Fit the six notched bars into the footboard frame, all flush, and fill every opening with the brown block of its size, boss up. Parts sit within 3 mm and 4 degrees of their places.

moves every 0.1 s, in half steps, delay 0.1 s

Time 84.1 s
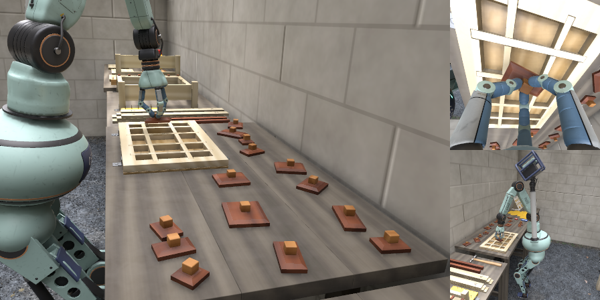C520 R444581562513599494599488505014t500487643i515507644m485506644e419443524

R483508581496466499500
R487518568496472501500t500511494i472491482m528491482
R492526542498482500500
R497528517500490500500
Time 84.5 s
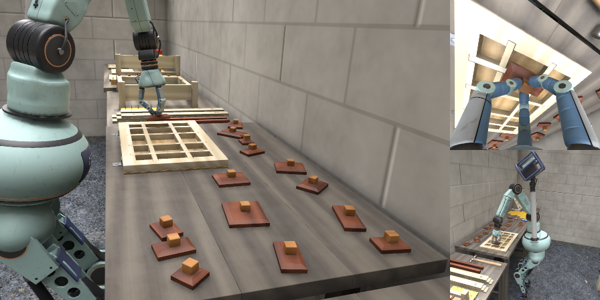C520 R440583577514599494596488526014t500487643i515507644m485506644e418448535

R501518504
hold
R500502500
hold
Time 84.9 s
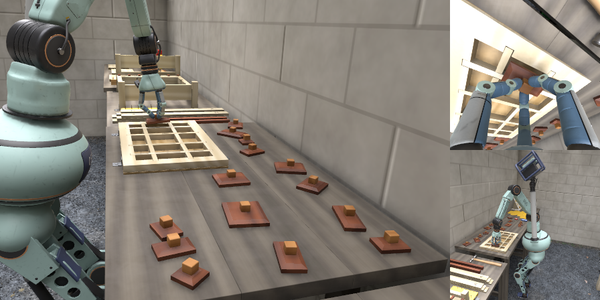C520 R440587580515599494594488531014t500487643i515507644m485506644e419451538

hold
hold
R500508500t500510495i472492482m529491481
R500514502500500502500
R497512505
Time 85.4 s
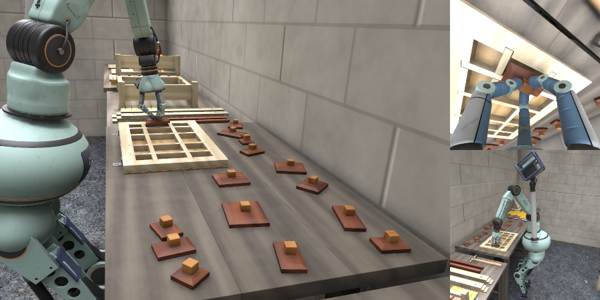C520 R440588580514599494594488531014t500487643i515507644m485506644e419451539

R491508506
R492508502503500506500m529492481
R500512498508500511500i471492481
R504516497513500514500t500509495m528492482
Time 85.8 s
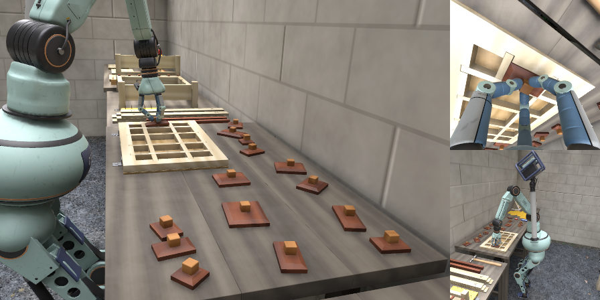C520 R439590580511599496595491530014t500487643i514507644m485507644e420453540

R505520495513500514500
R504518497508500509500i472491482m529491481
R502514500t500508496m530491480
R502508500
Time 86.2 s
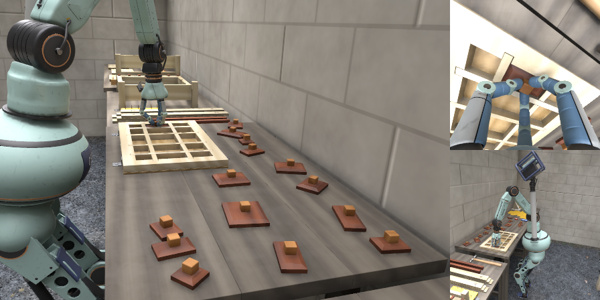C520 R440593580504600503595496530014t500487643i514508644m485507644e424454539

Ri471491481
Ri472492481
Ri472492482
hold
Ri471491481
hold
Rt500508496
Rt500506497i477493487m523493486
Rt500502499i492498496m509498496
Rt500499500i501500500m499500500
R500502500t500498500i501501500m499501500
R500500500t500499500
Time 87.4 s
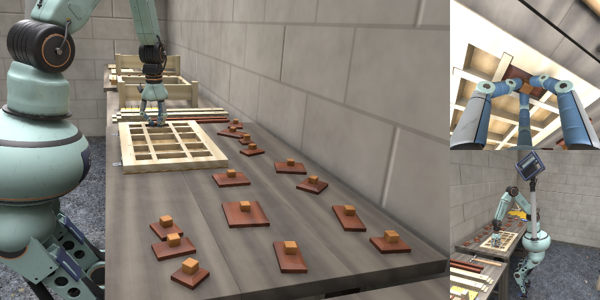C520 R440594580504600503595496530017t500486643i516508644m484508644e424455539

R500488500t500498500i502501500m498501500
R502474500t500498500i502502500m497502500
R506462499i501502500
R517456495t500497500i501501500m499501500
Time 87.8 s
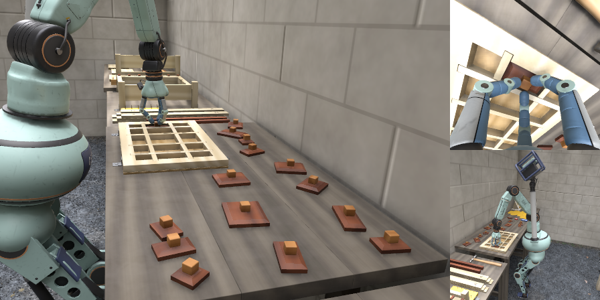C520 R440591580504600503595496530021t500484643i518509644m482509644e423453538

R550468486t500495502i502502502m498502502
R583486476t500494502i503502502m498502502
R600496470498498502500t500495502m498502502
R604498469t500496501i502501501m498502501
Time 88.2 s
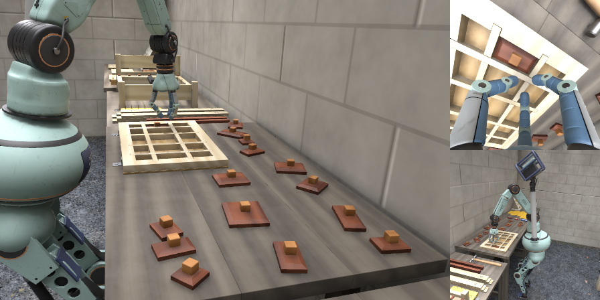C520 R450585577503600503595496530028t500479645i520511646m480511645e425450532

R604500469498500500500t500498501
R604500469
R604500467498500500500i501501500
R604500469t500499500
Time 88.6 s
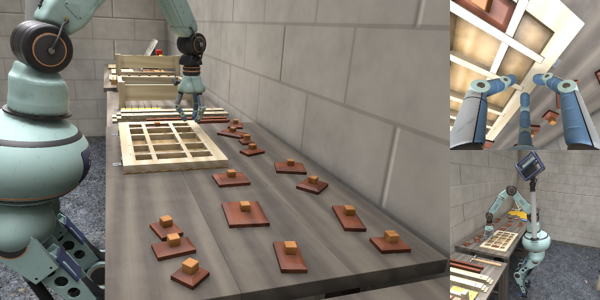C520 R476585570502600502595498530034t500475646i521512647m478512646e435454528

R604502469498500500500
R604500469
R602500470
R600500470
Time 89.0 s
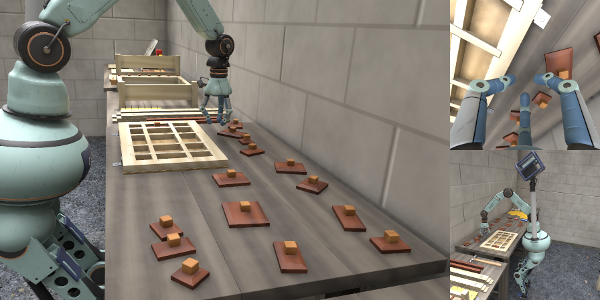C520 R499585563500600501595499531035t500474646i522513646m478512646e446461526

R590500472498500500500
R579500476
R560502484
R540504488
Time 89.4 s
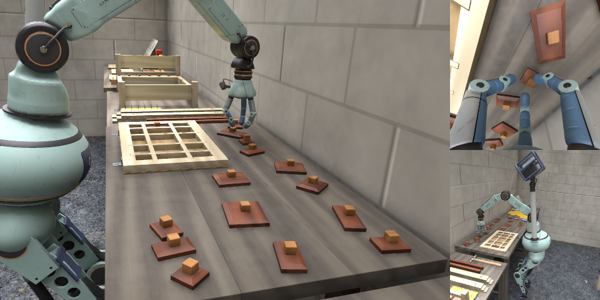C520 R518585558500600500595500531035t500474646i522513646m478512646e455470523

R519502494
R506500499
R500500500
hold
hold
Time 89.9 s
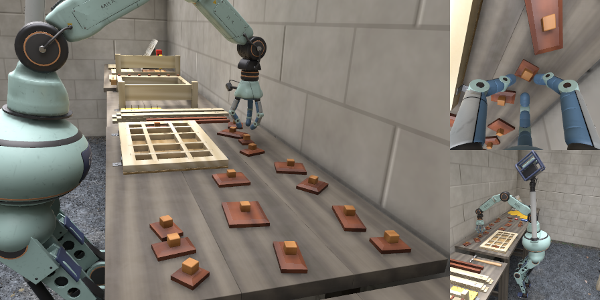C520 R522585557500600500595500531035t500474646i522513646m478512646e458474523

R501522504
R502540508498500500500
R501544506
R500534502t500503500i497499500m502499500
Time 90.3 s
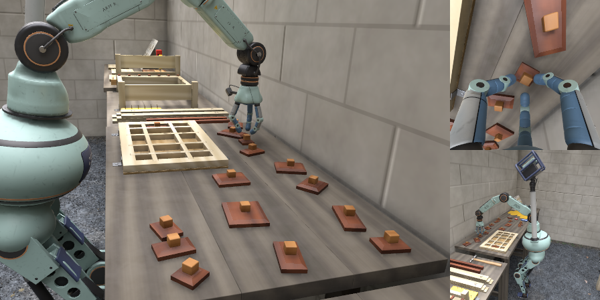C520 R522591558500600500595500531035t500474646i522513646m478512646e459476524

R500524500t500505498i493496497m507496497
R502514500t500503500i498499500m502499500
R502506500t500506498i493496497m507496497
R500502500t500499502i502501502m498501502
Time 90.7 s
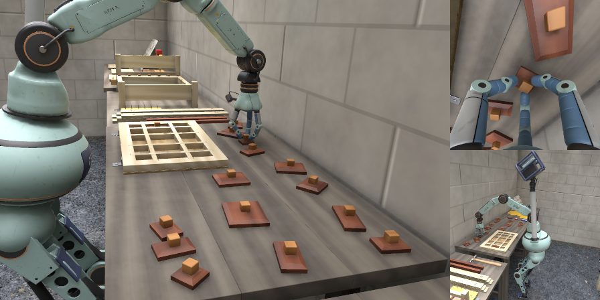C520 R522595558500600499595500531026t500478646i518511645m482510645e461480525

Rt500503499i495497498m505497498
Rt500509496i486492493m514493493
Rt500520490i475486484m525486485
Rt500519489i473486482m526486482
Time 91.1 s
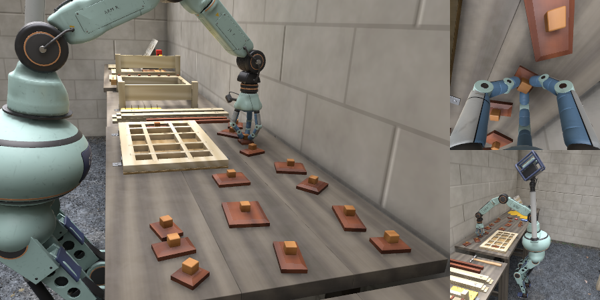C520 R522595558500600500595500531018t500483644i516507644m485507644e461480525

R500498500t500518490m526487483
R500492500t500513493i474490483m526490483
R500480500
R500462500i473490483
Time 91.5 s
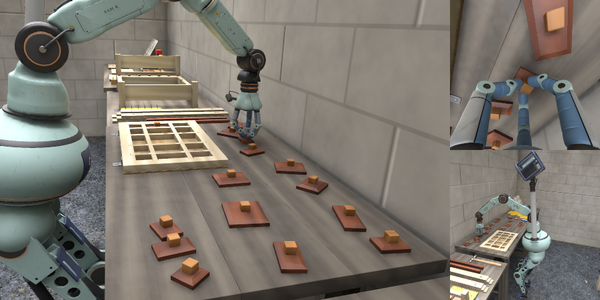C520 R522594558500600500595500531013t500487642i515505644m485505644e461480525

R500448500m527491483
R500442500
R500450500
R500470500t500512493i472491482
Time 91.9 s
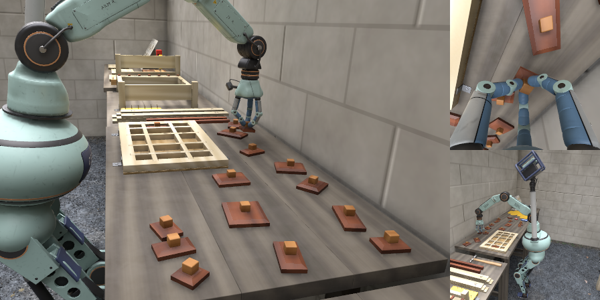C520 R522583558500600500595500531013t500488642i515505644m485505644e458474523

R500490500
hold
Rt500512494i472491482m528492483
R496500501
R473500505
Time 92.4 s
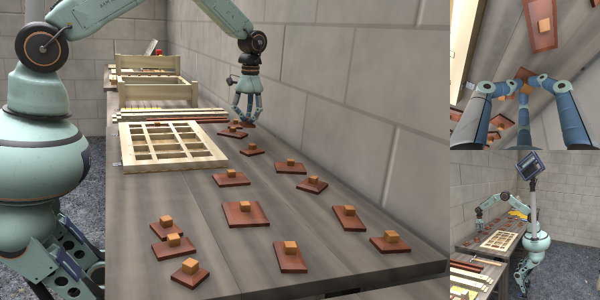C520 R522581558500600500595500531013t500488642i515506644m485506644e457472523

R443500509
R419500514498500498500t500511494i471491482m529491482
R405500517496500499500
R400500520496500501500
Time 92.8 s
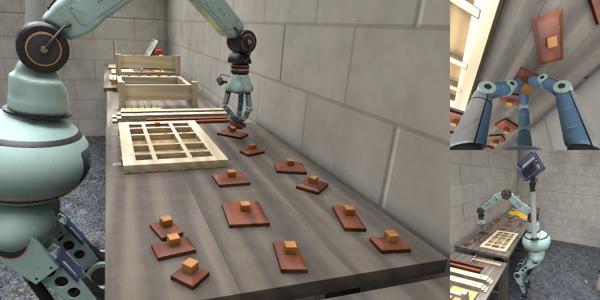C520 R511581560501600499595500531013t500488643i515506644m485506644e451466523

R398500518496500501500t500510495i470491481m529491481
R400500518
R400500518498502500500i470491480
R400500518496502501500m530491480
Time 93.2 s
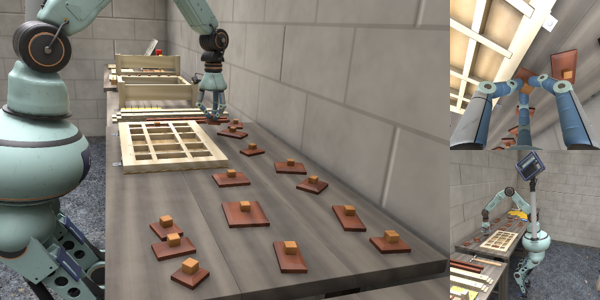C520 R492581563501600496595500531013t500488643i515506644m485506644e441457525

R400500518t500509494
R398500518496500501500t500509495
R400500518
R400500518496500501500i469491480
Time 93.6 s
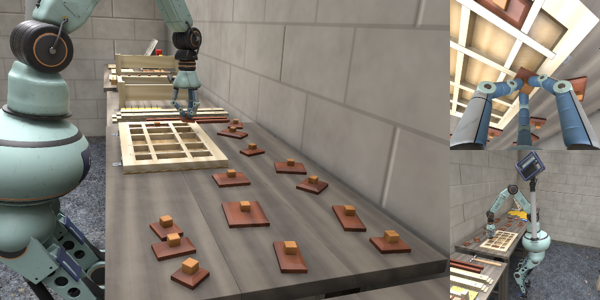C520 R467581566502600494595500530013t500488643i515506644m485506644e431451527

R400500518t500508495
R400500518498502500500i469491479m531492479
R401500517496502501500
R404500519t500508496i469492480m531492480
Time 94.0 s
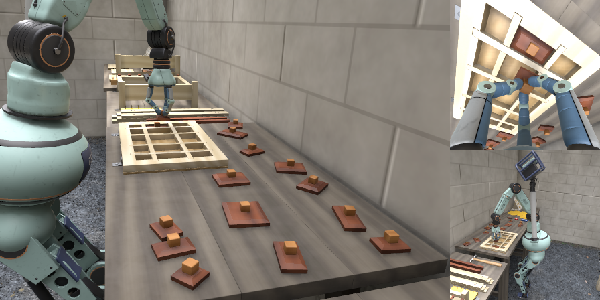C520 R445581570503600491596500529013t500488643i515506644m485506644e422447530

R410504518m530493480
R421512513498500500500t500507496
R441522510
R467528507498500502500m531493480
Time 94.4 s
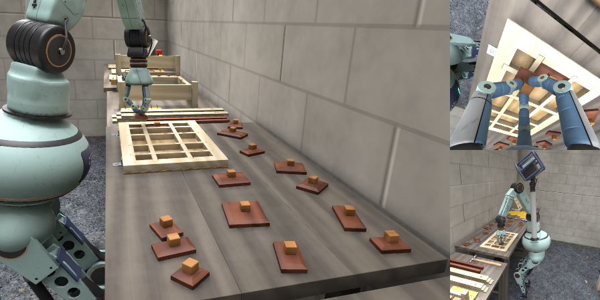C520 R425582573503599489596500529013t500488643i515506644m485506644e414446534

R486528503t500507497i469493480
R498518500
Rt500506497
hold
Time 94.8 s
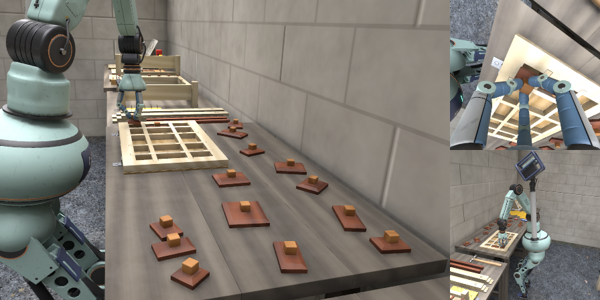C520 R420587574502599488596501529013t500488643i515506644m485506644e413449538

R500500500
Rm531494480
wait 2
R504502501499502506500t500505497i469494480
R507502503500504510500
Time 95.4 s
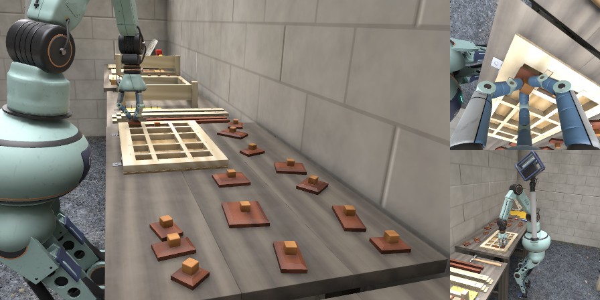C520 R420587574502599488596501529014t500488643i515506644m485506644e413449538

R504506501502502508500t500505498m530494481
R502510502
R503510506m531494480
R504508509
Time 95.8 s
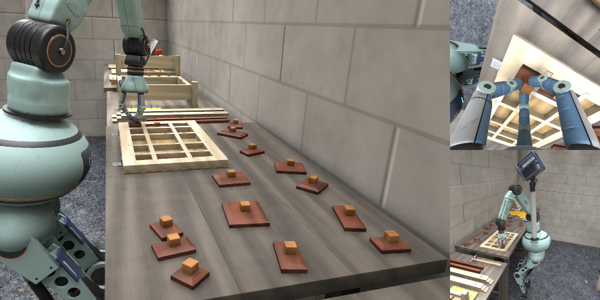C520 R421589574497599489596506528014t500487643i515506644m485506644e416450539

R503508506507500496500t500504498
R500512498515500491500i468494479m531495481
R497516494520500488500
R497518494520500490500i469495481
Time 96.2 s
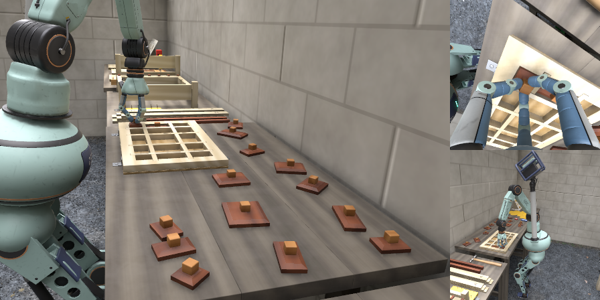C520 R422590575499600492596504528014t500487643i514506644m485506644e416450539

R497516496
R498514498t500504498
Ri469495480m531495480
hold
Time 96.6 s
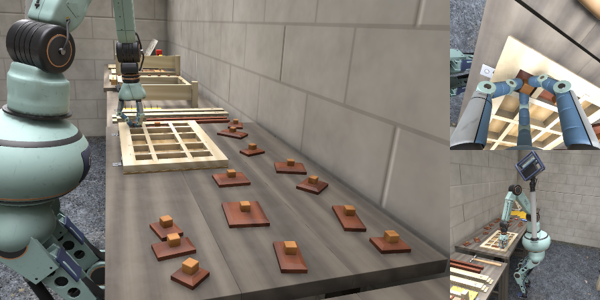C520 R421594574504600503596495528014t500487643i515506644m485506644e416451540

R500502500502500500500t500503498
hold
hold
Rt500503499i476493485m524493485
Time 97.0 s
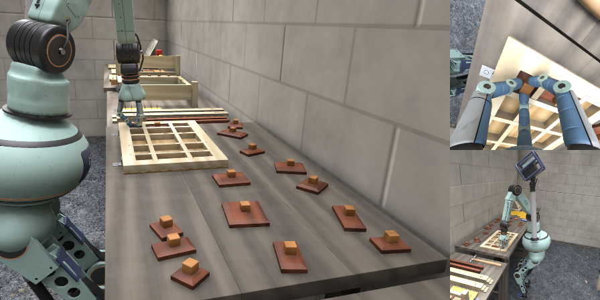C520 R421594574504600503596495528014t500487643i515506644m485506644e416451540

Rt500501500i491499497m509499497
Rt500499500i501501500m499501500
Rt500498500i502502500m499502500
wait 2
R500498500t500495501i504503501m497502501
R500486500t500494501
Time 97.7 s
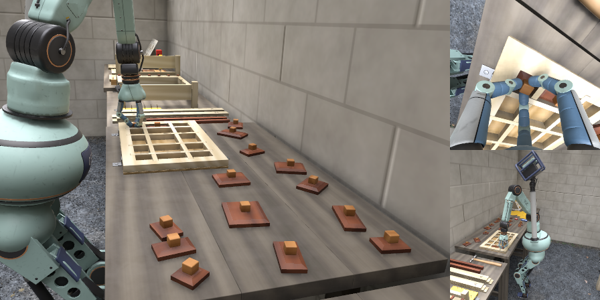C520 R421594574504600503596495528016t500486643i516506644m484507643e416451540

R500472500t500494501i505503501m496503501
R502460491500502500500i502502501
R506458478500506500500t500497502i501502501m498502501
R516468446500512500500t500496502i501502501m498502501
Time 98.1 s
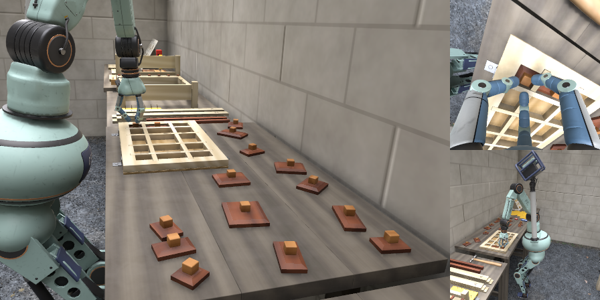C520 R422588573504600503596495527026t500480644i520510645m480509644e414447535

R530486417500518500500t500496502i502502501m498503502
R552496412500524500500t500497501
R570500421498526502500t500498501i501502501
R581500425498526502500
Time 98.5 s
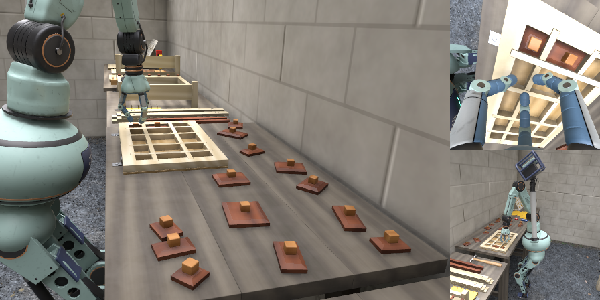C520 R428585558505600504599495515032t500476646i521511646m479512646e416442524

R583500425500524500500
R580500419500522498500
R575498414498520500500
R568498409498518500500
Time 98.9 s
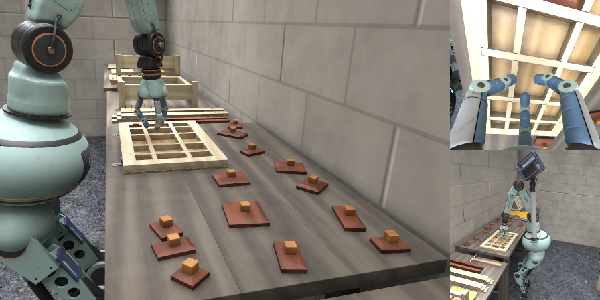C520 R448585540504600503600496495034t500475646i522513646m478512646e423441515

R561500406498518500500
R552500400498518500500
R545500395500518498500
R536500393500518498500
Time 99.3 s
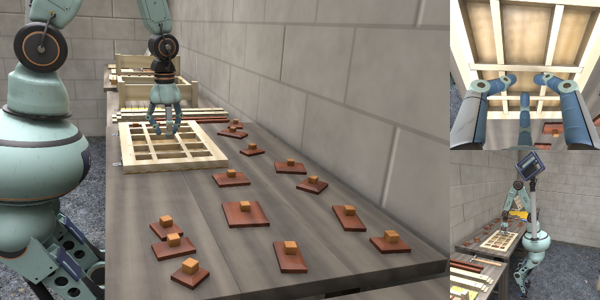C520 R460585519503600503598497481034t500475646i522513646m478512646e428441505

R529500390498516500500
R521500388498516500500
R511500388498518500500
R500502388498520500500
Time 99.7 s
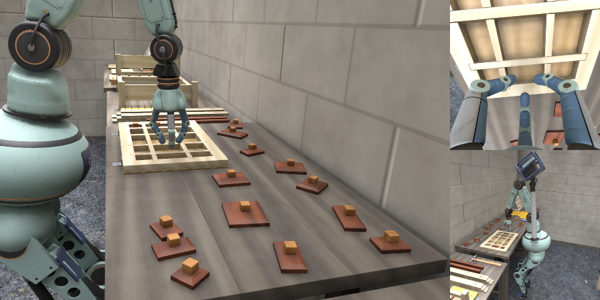C520 R466585496504600503595497469034t500475646i522513646m478512646e431441495

R492502385498520500500
R484502387498522502500
R476502390498522502500
R477502392498524502500
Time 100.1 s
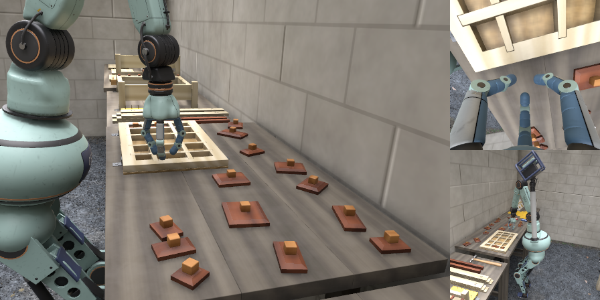C520 R464585471503600502589498454034t500475646i522513646m478512646e432441485

R483500391498526502500
R503502389496526503500
R524502391496524503500
R534502391498522500500
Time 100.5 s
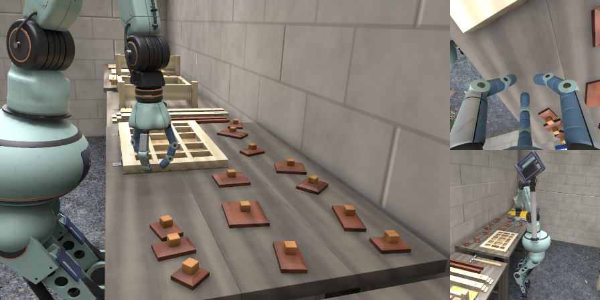C520 R463585448502600501579499438034t500475646i522513646m478512646e432443473

R536500391498522500500
R536500391498524502500
R534500393498524502500
R532500402498520500500
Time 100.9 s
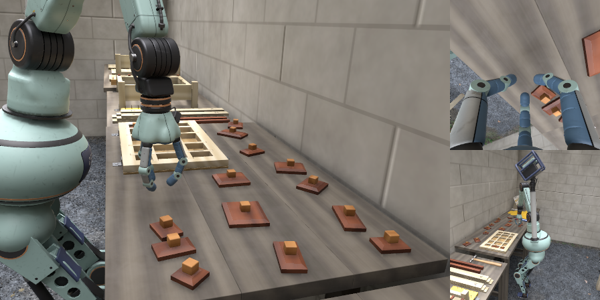C520 R471585425501600501567500425034t500475646i522513646m478512646e437449461

R528500413498518500500
R520502435498514500500
R514504457498510500500
R508504478
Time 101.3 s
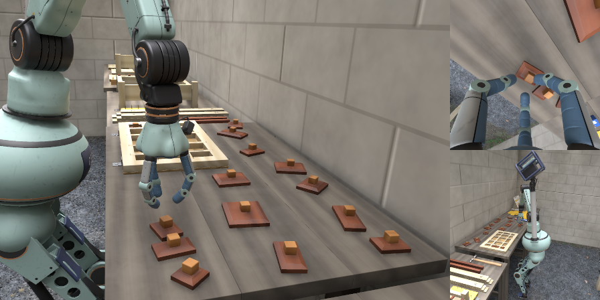C520 R476585408500600501557500418034t500475646i522513646m478512646e440456451

hold
hold
hold
hold
